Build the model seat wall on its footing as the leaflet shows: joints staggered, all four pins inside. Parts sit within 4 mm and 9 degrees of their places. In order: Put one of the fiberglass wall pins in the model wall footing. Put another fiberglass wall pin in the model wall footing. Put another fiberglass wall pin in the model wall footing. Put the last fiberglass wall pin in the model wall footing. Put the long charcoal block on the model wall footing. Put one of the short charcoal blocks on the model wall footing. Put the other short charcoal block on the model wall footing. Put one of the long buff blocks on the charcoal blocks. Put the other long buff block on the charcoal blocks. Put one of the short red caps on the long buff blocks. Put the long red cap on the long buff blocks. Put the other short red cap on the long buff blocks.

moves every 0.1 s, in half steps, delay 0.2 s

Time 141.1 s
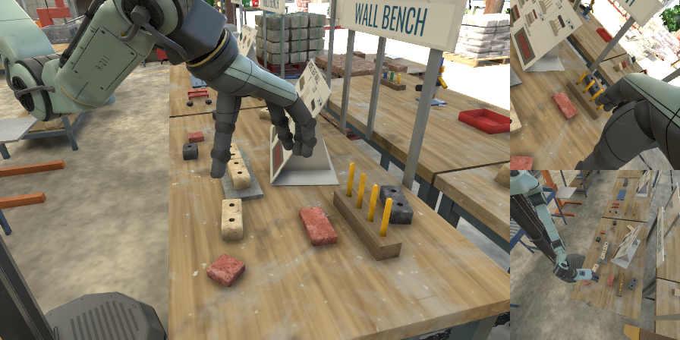C531 R499562361500600500582500557115t519487648i527625649m505626650r484626645e414539385

hold
B502500498
B506500491
B511500482
B517500473
R501502498 B523499466
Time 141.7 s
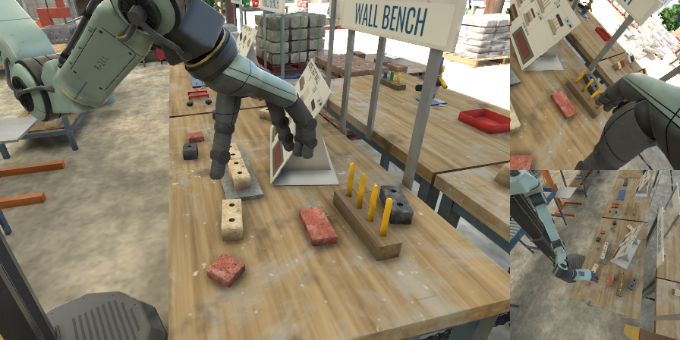C531 R499561359500600500583500555115t519487648i527625649m505626650r484626645e414539385

B528499458
B532499453
B536498447
B539498441
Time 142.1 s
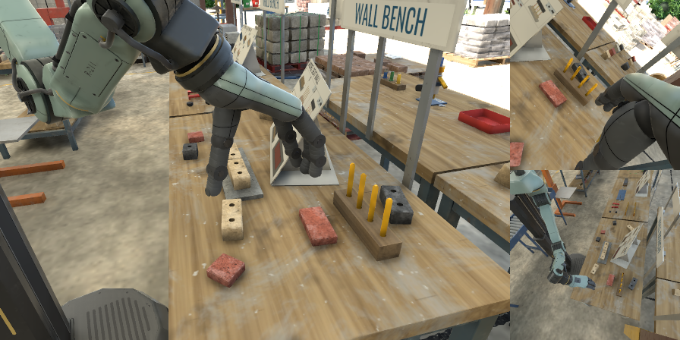C531 R500562346500600500589500546115t519487648i527625649m505626650r484626645e418539382

R501500498 B541498438
R501500498 B543497437
B544497435
B544497436
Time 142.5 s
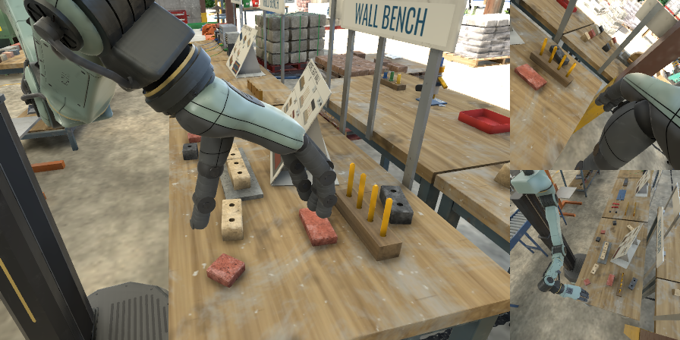C531 R499562325500600500596500529115t519487648i527625649m505626650r484626645e424539376

B542497438
B541497440
B539498444
B536498448
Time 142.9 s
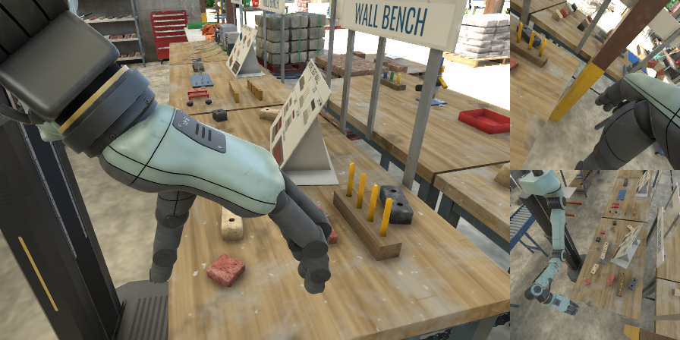C531 R493562303500600500600500509115t519487648i527625649m505626650r484626645e430539367

B532498452
B528498458
B523499467
R499498502 B517499475
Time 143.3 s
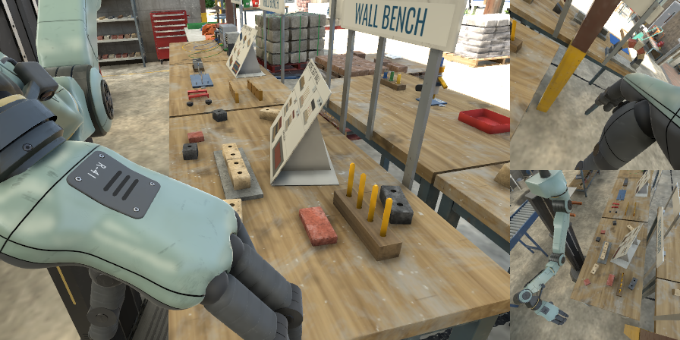C531 R485562286500600500600500493115t519487648i527625649m505626650r484626645e433539360

R501498503 B512499482
R502500504 B506499490
R501500503
hold
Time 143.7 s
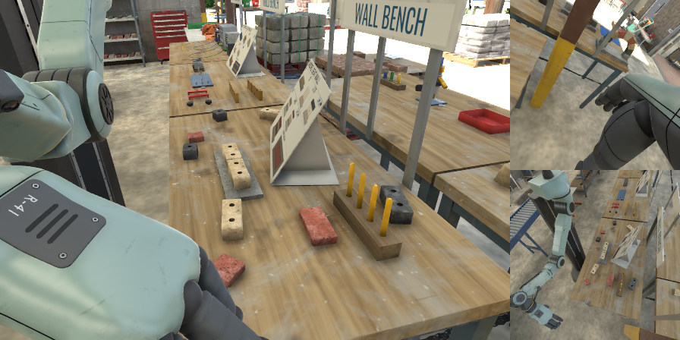C531 R481562279500600500599500486115t519487648i527625649m505626650r484626645e435539356

hold
hold
hold
hold
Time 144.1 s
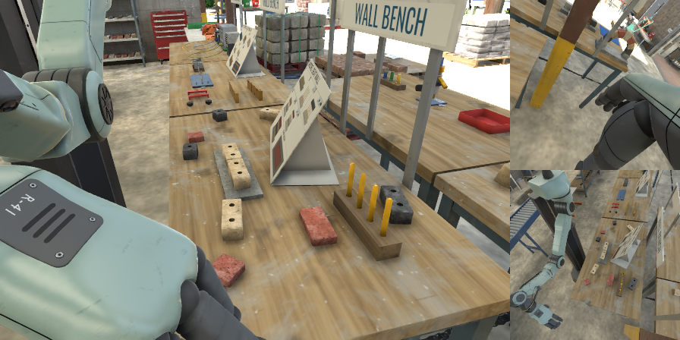C531 R481562280500600500599500486115t519487648i527625649m505626650r484626645e435539356

hold
B500500500
Ri499500500m500492500r500498500
Ri496500500m500469494r500477500
Ri494500499m501441472r501439484
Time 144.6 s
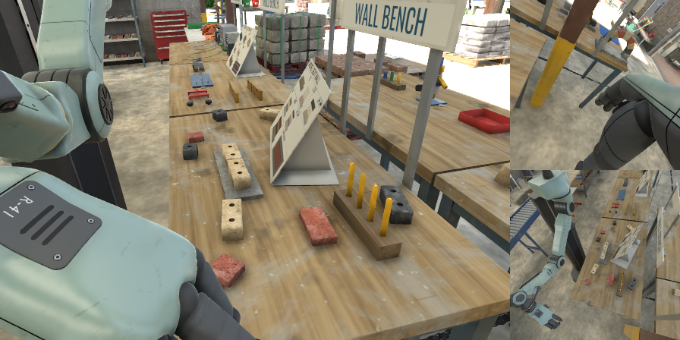C531 R481562279500600500599500486115t519487648i527625649m505626650r484626645e435539356

Ri494500499m502441447r502429448
Rm502466455r502455439
Rm501489476r502487457
Rm501497492r501498487
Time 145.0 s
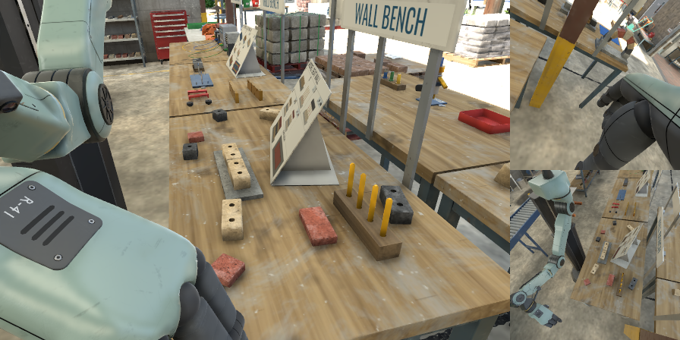C531 R481562279500600500599500486088t519487647i521625648m506563619r485561624e435539356

Rm501499493r501500495
hold
Rr500501498
hold
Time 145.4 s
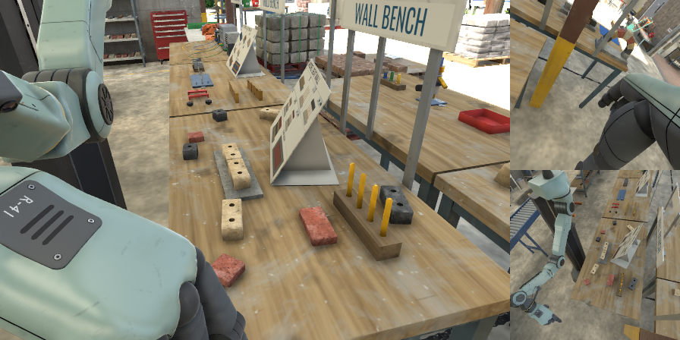C531 R481562279500600500599500486082t519487647i520625648m508552592r487548582e435539356

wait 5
R511502515496498499500t500502501i500491502
R525508534493496500500t500506501i500488502
R540514554487496501500t500509501i500487501
R550516566484494501500t500511501i500489500
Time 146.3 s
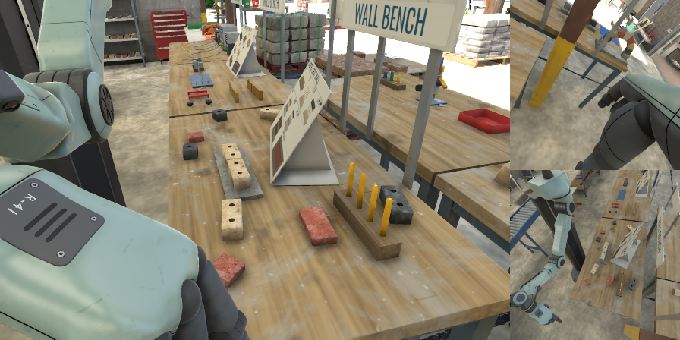C531 R482562280500600499599500487081t519487648i520622649m508553589r487548580e435540357

R554518573483494500500t500509501i500490500
R556518575481494499500t500506499i500490500
R556518575481492499500t500505498i500489500
R556520575483492500500t500507499i500489500
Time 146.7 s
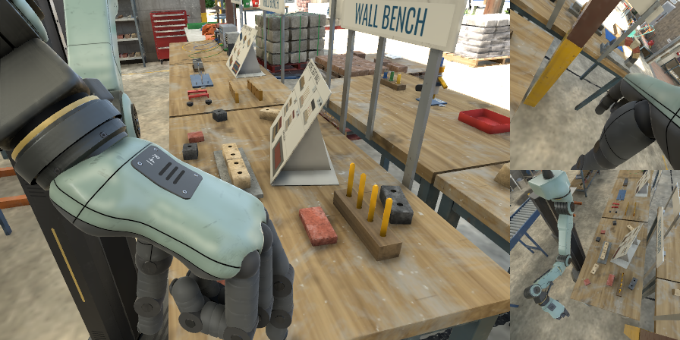C531 R492565293500599487600499491060t520500650i520606650m508553589r487548580e440552369

R557520576483492500500t500509500i500489500
R556520577482492498500t500510500i500490500
R554518576482494498500t500511500i500490500
R554520573482494498500t500511500i500495500
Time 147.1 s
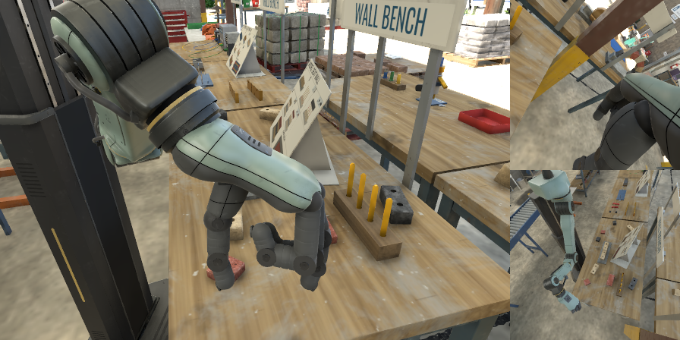C531 R505569309501596473600498496044t520508649i520591650m508553589r487548580e443562384

R556520575482492498500t500511500i500495500
R556520575482492498500t500511500
R556520575482492498500t500510500i500497500
R554520573482492498500t501508499i502489498m500500499r500500498
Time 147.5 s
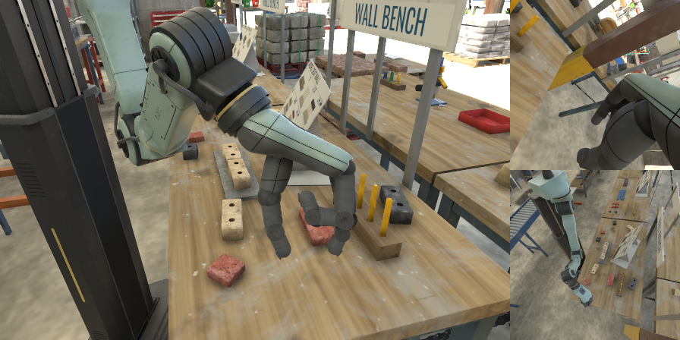C531 R517573325504591460600497502026t520522649i520583650m508552589r487548580e444570400

R554518573483492496500t500499500i500499500m500500501r500500499
R554518573482492495500t500501500
R554520573482494495500r500500501
R556522575483494496500
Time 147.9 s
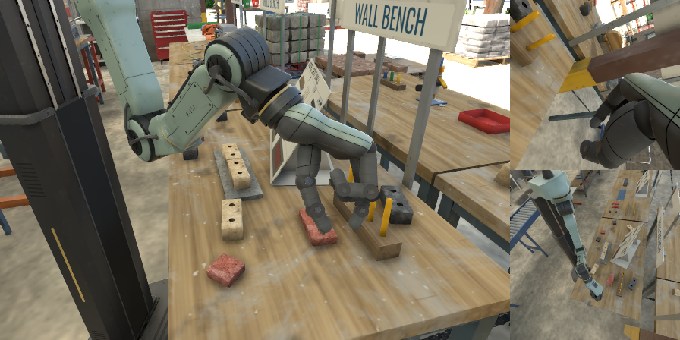C531 R530577341508585448600496508013t520532648i521575649m508552589r487549579e443574413

R556522575482492495500
R554520573482492495500
R552520572482492495500
R554520573482492495500
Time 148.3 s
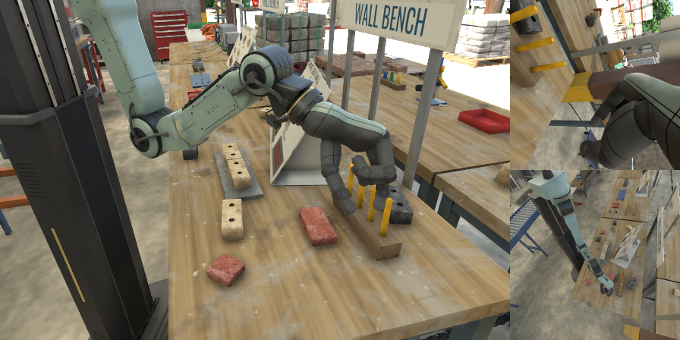C531 R543581357513577437599494514015t520532649i520579650m508552590r487549580e440576423

R552522572485492494500
R548518567485492494500
R538514550489494495500
R525510534492496497500
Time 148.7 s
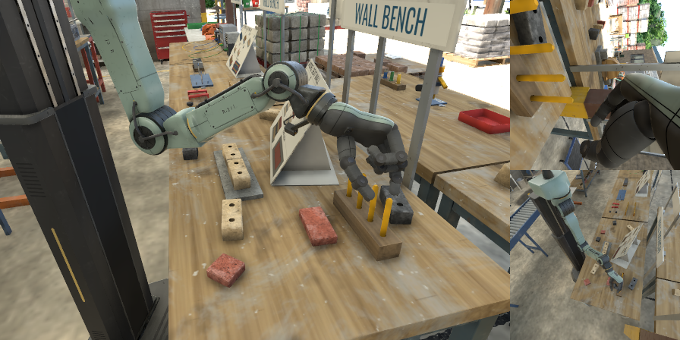C531 R555585372519567428598493519015t520532649i520579650m508552590r487549580e439577429

R513504516
R504502505498498499500
hold
hold
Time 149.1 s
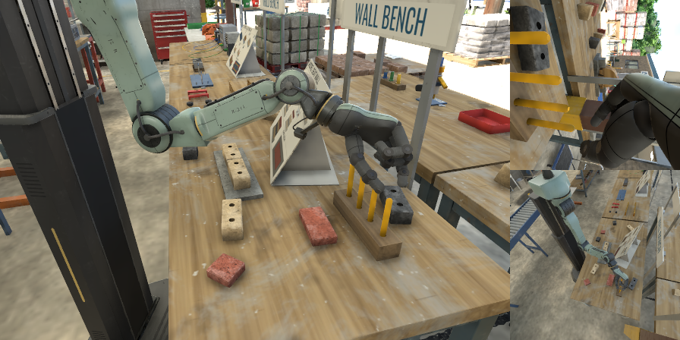C531 R561588380522561424597493523015t520532649i520579650m508552590r487549580e439577431

R502518497503500499500
R503536495i500499500
R503548495t499501500
R501552498t499502500i500498500
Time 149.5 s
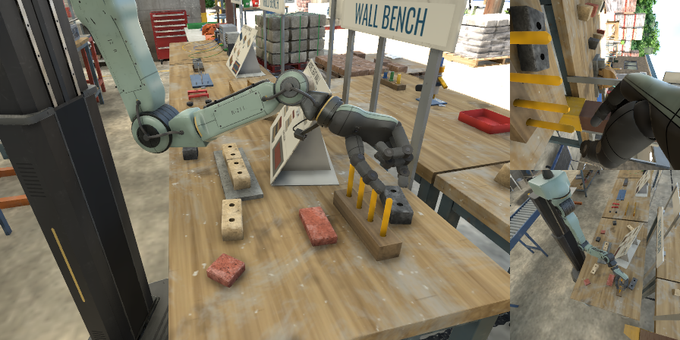C531 R561589380523562425597492523015t520532649i520579650m508552590r487549580e439577431

R500548500t500505500i501495500
R499538502t500505500
R499522502t500504500i501495500
Rt500504500i500495500
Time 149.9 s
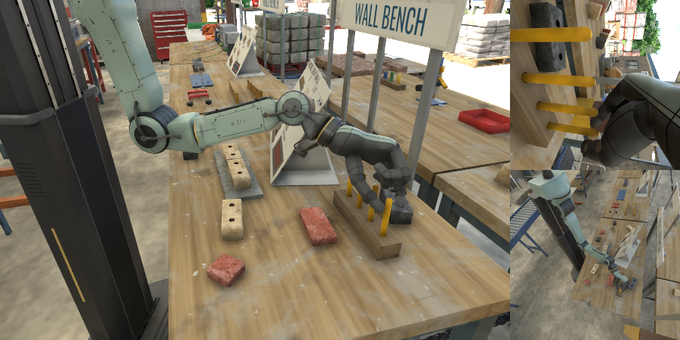C531 R562600380523562425597492523011t519534649i521577650m508552590r487549580e437578431

Rt500504500i500495500
Rt500504500i500495500
Rt500504500i501495500
Rt500502499i500497499m500500499
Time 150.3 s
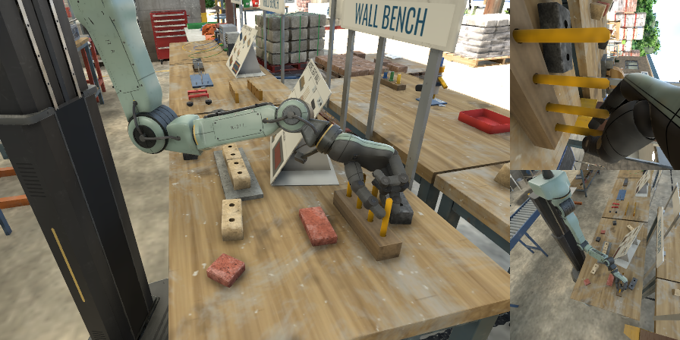C531 R562602380523562425597492523002t520540649i521570650m508552590r487549580e437578432

Rt500503498i500496498m500500497r500500497
Rt500506498i501495498m500499496r500500496
Rt500506499m500500496
Rm500500496r500501497
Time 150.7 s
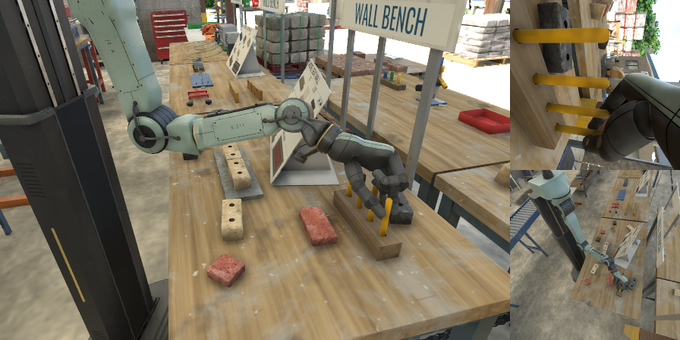C531 R562602380523562425597492523001t520541648i522568650m508553589r487549579e437578432

R500496500
R500478500
R500458500
R496440502
